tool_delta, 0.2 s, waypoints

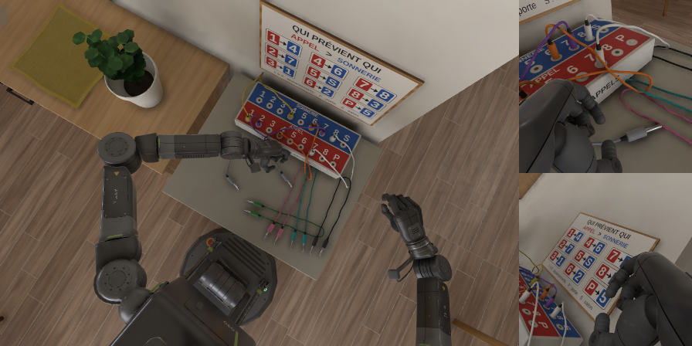R 362 853 55, -35 60 72, -27 -80 54, 10, tips 17 29 106, 18 65 108, 6 43 74, -10 41 66, -21 39 60. L 67 1000 180, 28 87 -41, -83 0 -56, 11, tips 17 -29 107, 18 -66 108, 6 -43 74, -10 -40 66, -21 -39 60. Base. Camera 1050, 0 99 15, 100 0 0

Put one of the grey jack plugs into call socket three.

R500500500500500500501t500500500i499500500m500500500r500500500l499500500 L497499512503500494501t500500500i500500500m500500500r500500500l500500500 B500500500
